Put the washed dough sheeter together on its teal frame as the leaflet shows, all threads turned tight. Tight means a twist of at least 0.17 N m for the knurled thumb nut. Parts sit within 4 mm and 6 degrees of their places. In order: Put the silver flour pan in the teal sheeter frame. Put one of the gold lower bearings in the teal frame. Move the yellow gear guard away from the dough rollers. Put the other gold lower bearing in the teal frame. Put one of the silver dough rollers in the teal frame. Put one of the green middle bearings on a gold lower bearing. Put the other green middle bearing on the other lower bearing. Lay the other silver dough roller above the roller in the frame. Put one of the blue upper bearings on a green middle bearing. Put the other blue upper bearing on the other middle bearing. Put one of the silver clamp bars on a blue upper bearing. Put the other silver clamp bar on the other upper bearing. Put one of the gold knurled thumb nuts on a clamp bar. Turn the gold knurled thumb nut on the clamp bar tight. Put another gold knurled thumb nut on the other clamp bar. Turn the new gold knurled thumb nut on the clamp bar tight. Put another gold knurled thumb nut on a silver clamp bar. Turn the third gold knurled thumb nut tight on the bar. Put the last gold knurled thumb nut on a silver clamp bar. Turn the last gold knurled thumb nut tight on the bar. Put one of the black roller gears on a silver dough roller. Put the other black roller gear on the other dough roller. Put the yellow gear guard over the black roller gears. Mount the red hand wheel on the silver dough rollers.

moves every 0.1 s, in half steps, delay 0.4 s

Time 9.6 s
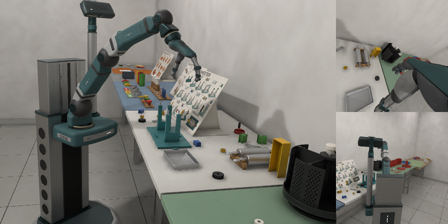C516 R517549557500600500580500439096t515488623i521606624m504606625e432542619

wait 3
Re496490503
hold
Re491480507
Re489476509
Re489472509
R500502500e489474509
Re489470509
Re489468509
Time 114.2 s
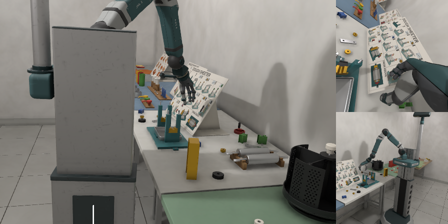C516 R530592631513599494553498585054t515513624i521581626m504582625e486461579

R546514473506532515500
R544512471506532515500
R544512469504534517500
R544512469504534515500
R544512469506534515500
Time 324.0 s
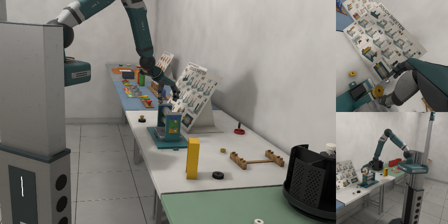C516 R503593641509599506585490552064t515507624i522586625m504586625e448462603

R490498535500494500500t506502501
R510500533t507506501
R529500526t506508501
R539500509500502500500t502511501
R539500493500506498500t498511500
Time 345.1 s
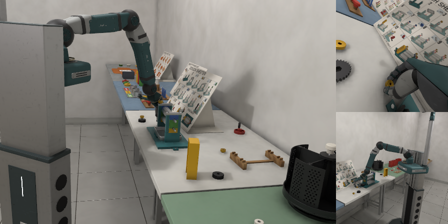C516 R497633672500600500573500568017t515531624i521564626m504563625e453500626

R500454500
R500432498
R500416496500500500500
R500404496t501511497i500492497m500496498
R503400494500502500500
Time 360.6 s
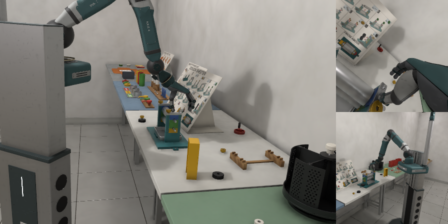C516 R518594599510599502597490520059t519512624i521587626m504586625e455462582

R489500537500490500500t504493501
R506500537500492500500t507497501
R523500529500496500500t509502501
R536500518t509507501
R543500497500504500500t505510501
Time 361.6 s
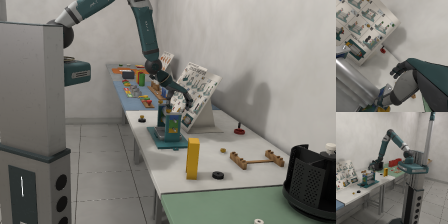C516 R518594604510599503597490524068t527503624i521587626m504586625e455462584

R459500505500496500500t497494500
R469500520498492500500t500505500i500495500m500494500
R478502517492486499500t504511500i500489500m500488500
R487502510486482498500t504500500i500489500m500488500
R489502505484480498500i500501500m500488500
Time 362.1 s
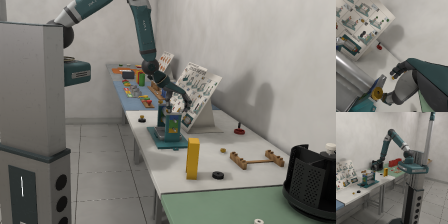C516 R512594598510599502597489521058t511514624i521587626m504586625e454460582

R489504505484480500500t506505500i499498500m500502500
R490504503484480500500t503518498i499491499m501502499
R492500501484480498500t503530494i499481497m501497498
R492500501486482498500t502528492i500482496m500492497
R496500503488484499500t502527492i500486496m500490498
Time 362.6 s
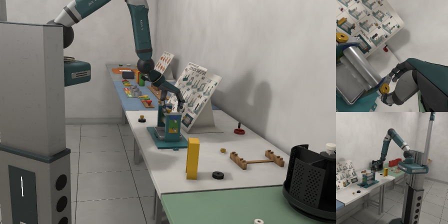C516 R507594601512599492592492538047t514514624i521581626m504571625e453459584

R499498506488484497500t502524493i500491498m500492499
R499498506488484499500t502523493i500491498m500494500
R500498504490486499500t503524492i500489497m500495500
R500498504492490499500t503525491i499486496m500494499
R500500504496494500500
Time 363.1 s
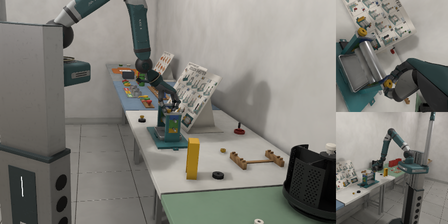C516 R504595600516597482584497554019t515530623i521563623m504564622e452459585

R500500504498496500500t502526490i499485495m500493498
R500500502
hold
R502500502504504502500
R502498500507512507500
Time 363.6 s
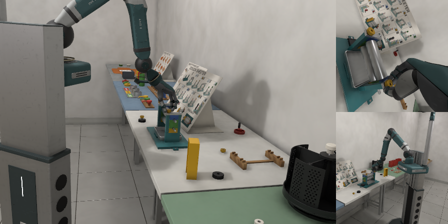C516 R504595600518596477580500561017t516531624i520563624m504562624e451458586

R502498500513520510500
R504498500517526510500
R504498498517528510500t503523492i500487496m501494498
R504498497517528508500t504526490i499486495m501493497
R502498496519528508500
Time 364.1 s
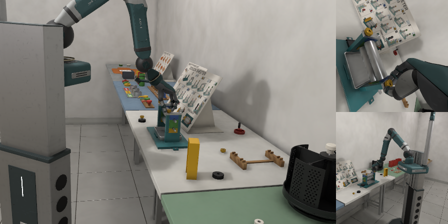C516 R504595600512597481584500554016t515531624i521563624m504562624e451458585

R502498496519530506500
R502498496519528506500t507525490
R503500494520528504500
R503500494520528504500
R503500494520528502500
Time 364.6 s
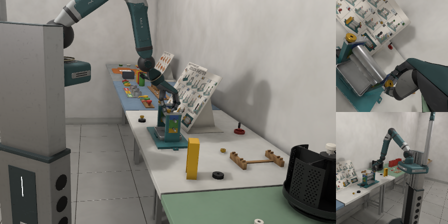C516 R504595600501600496595500530015t512532623i521563624m504562624e451458584

R501500494520528502500
R501500494520528500500t509525490
R501500492522528499500
R501500494520528498500
R500500496512516499500
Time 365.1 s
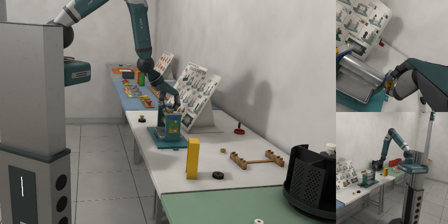C516 R504595600500599514600500504015t511532623i521563624m504562623e452458583

R500500498504506500500t511525491i500485495
hold
hold
Rt509519494i499488496m500495499
Rt503506499i499496499m500498500
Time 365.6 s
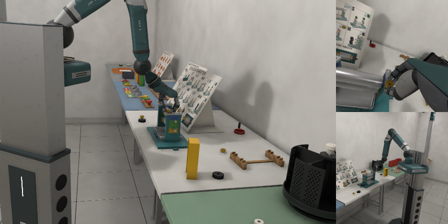C516 R504595600504596528599500486015t511532623i521563624m504562623e453459582

Rt500499500i499501500m500501500
R502500500t500497500i500503500m500503500
Rt500496500i500505500m500505500
Rt503492500i500507500m500508500
Rt504493500i500504500m500505501
Rt503496500m500503501
R500500500498498500500i500500501m500501501
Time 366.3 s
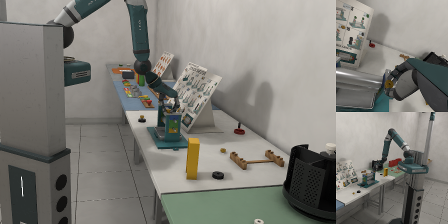C516 R504594600504596528599500485022t511529624i522566625m504565624e453459582

R500500502492488501500
R500498504484478502500
R502498504480474500500
R502500504480472500500
R500500504480472500500
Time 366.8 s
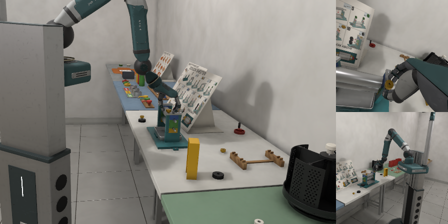C516 R504595600503597525599500489033t514522624i522571626m504570625e453459582

R500500504482474498500
R500500504482474498500
R500498504482474496500
R500498504482472496500
R498500504483472494500
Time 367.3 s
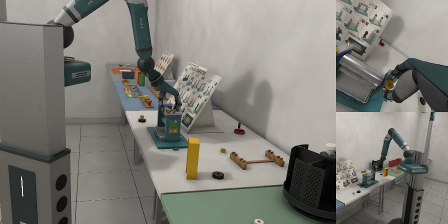C516 R504595600499600507599500515033t514522624i522570626m504570625e452458583

R498500504483474494500
R498502504483474492500t501504500i499494499m500495500
R498500504483472490500
R498500502483474492500t501504501i500494500m500495500
R498500502491484495500t500503500i500496500m500495500
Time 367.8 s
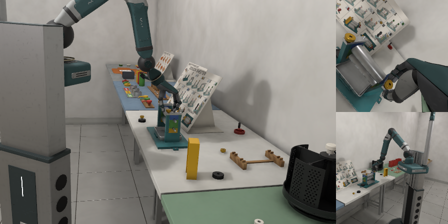C516 R504595600504599490592500539033t514522624i522570626m504570625e451458584

Rt500503500i500496500m500495500
R500500500504504502500t500504500i500501500m500495500
R500500498507512505500t500499500i500501500m500495500
R500500498513520508500t501505499i500495499m500499499
R502500496517528510500t502515495i499488496m500495497
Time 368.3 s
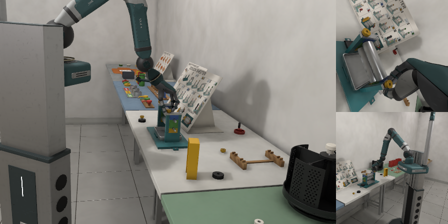C516 R504595600513597480583500555020t515527624i521563625m504562625e451458585

R502500496519530508500t503524492i499484495m501492496
R500500496519530506500t503526490i499483493m501490495
R501500494519530506500t503526490i499483494m501490496
R501500494519530506500m500489496
R501498494520530504500
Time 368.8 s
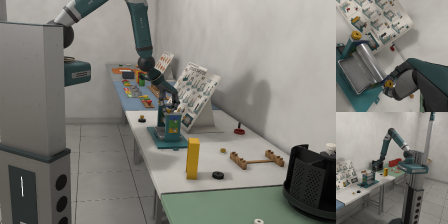C516 R504595601504600491593500537016t515530624i521561625m504561625e451458584

R501500492520530502500t506526491
R499500492522530503500
R499500492522530501500t509526491
R499500490522530501500
R499500492522528499500
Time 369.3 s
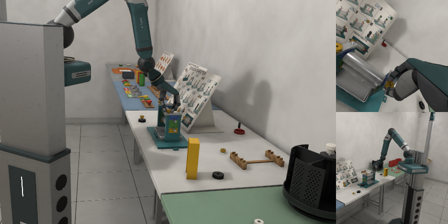C516 R504595601499600510599500510015t511531623i521560625m504562625e452458583

R499500494514518500500
R499500494
Rt511526490
hold
R500500498500500500500
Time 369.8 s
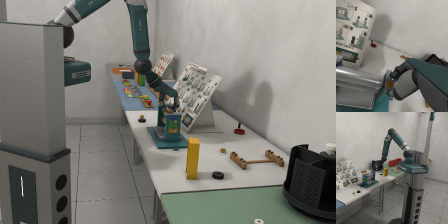C516 R504594600504596527599500487015t511531624i521560625m504562625e453459582

hold
hold
hold
R500500500500500500500t511526489
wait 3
R500500498t511524491i499485494
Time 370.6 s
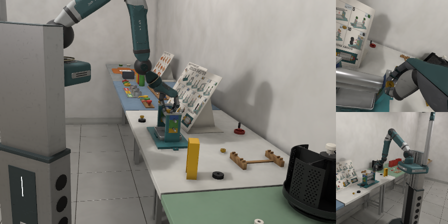C516 R504594600504596527599500487015t512531624i521560625m504562625e453459582

R500500496502502500500t505512497i499493497m500495498
R499500494t499500500i500501500m500501500
R498500496494492501500t499498500i499503500m500502500
R500500498484482502500t500496500i499504500m500504500
R500500500482476502500t501492500i499508500m500508500
R500500502482474500500t502493500i500508499
R500500504482474500500t502496500m501504500
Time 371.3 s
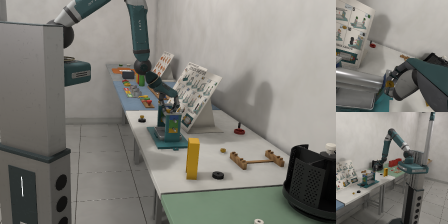C516 R504594600503597525599500489019t512529624i522563626m503563625e453459582

R502498504482474500500t501500500i500502500
R500498504482474498500
R500500504484476496500t501501501
R500500504484476496500i500499500
R500500504482474496500t501504500i500496500m500496500
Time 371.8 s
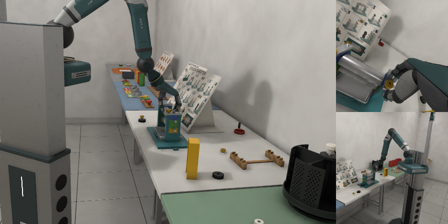C516 R504595600499600507599500513034t514522624i521572625m504571625e452458583

R498500504483474494500t500505500i500496500
R498500504485476494500t500505500i500496500m500496500
R500500502491484495500t500504500i500496500m500495500
Rt500504500i500496500
R500500500504504502500t500499500i500496500m500495500
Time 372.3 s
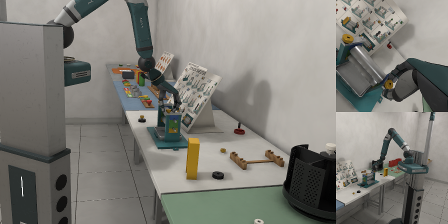C516 R504595600503600491593500537027t515526624i521568625m504568625e451458584

R500500500507512505500t500499500i500495500m500495500
R502500498513520506500t500501500i500499500m499500500
R500500496517526506500t501513497i500494498m500498499
R498500496519528506500t502523493i499488496m500494497
R500500496520528504500t502525491i499486494m501492496
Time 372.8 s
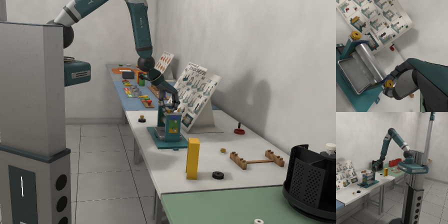C516 R504595600504599490592500539020t515527625i521563626m504562626e451458584

R503500494520528502500t502518494i499488496m501493497
R501498494520528502500t503519494m501492497
R501498494520528502500t505522492i499487495m500491496
R501500494520528500500t506525491i499486494m500490496
R499500494522528499500t507526490i498485494
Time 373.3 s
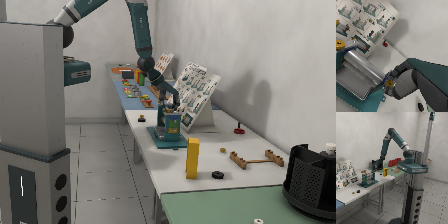C516 R504595600499600507599500514016t513531624i522561625m504563625e452458583

R499500492520526498500
R501500494512516499500t509525490m501490496
hold
R500500496502502500500
hold
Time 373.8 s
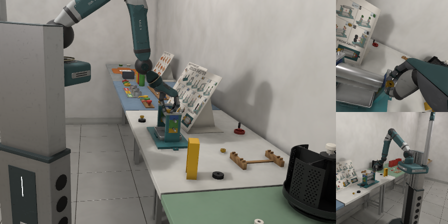C516 R504595600503597526599500488015t511532624i522561625m504562625e453459582

Rt511526490
Rt509520493i499488495m500492497
Rt503507498i500496498m500497499
Rt500499500i500501500m500501500
Rt500497500i499504500m500503500
Rt500496500i499505500m500505500
R498498498t503490500i499510500m500510500
R498494498t504492501m500507501
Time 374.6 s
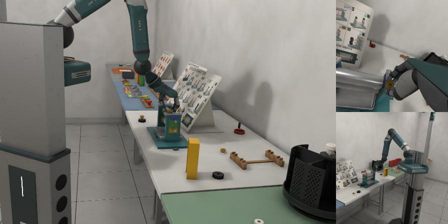C516 R504595600504596528599500486016t511531624i522561625m504563624e453459582

R500474500
R504452500t502499500i500501500
R518432498498498500500
R537430496494496499500
R563470494492494501500
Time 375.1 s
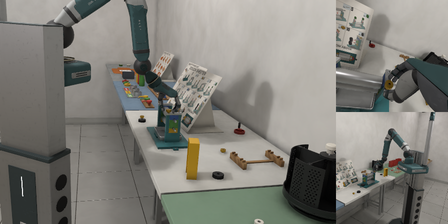C516 R504593600504596528599500485036t513521624i521572625m504572625e451457581

R586520490490492501500
R596550487488492501500
R592558485488492499500
R589560483488492499500
R587560480488492499500
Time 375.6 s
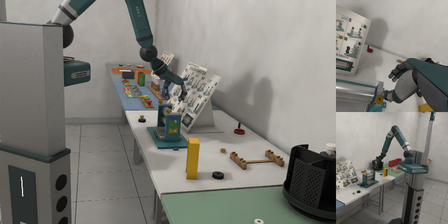C516 R514581599503597523599499489037t515521624i521573625m504572625e448454579

R587560478488492499500
R588562474488492499500
R588560474490492499500
R586560474490492499500
R580560473490492499500
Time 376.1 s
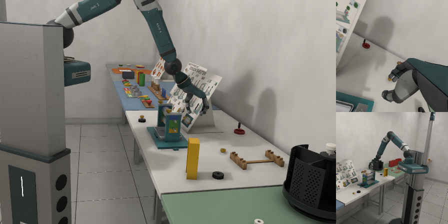C516 R539597594501599513600500497037t515521624i521573625m504572625e465474578

R572558474490492499500
R551550480
R530540487496498498500
R513524494
hold
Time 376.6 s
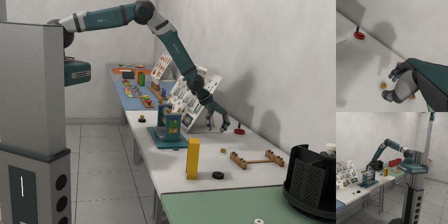C516 R562614587499600503600501505037t515521624i521573625m504572625e475499575

hold
hold
R500518500
R502536500
R502544500
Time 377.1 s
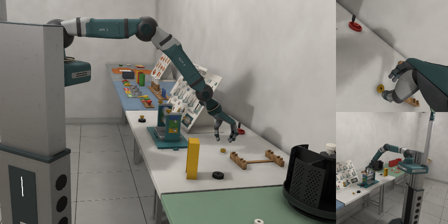C516 R568621585500600500600500507037t515521624i521573625m504572625e476507575

R500540500i500501500
R498532500t501504500i500498500m500498500
R500524500t500502500
R500516500t501503500
R500510500t500499500i500501500
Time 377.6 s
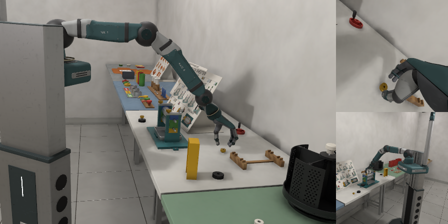C516 R568628585500600500600500507037t515521624i521573625m504572625e477515575

Rt500503500i500499500m500499500
Rt500499500i500500501m500501500
Rt500504500i500496500m500495500
Ri500495500
Ri500494500m500495500
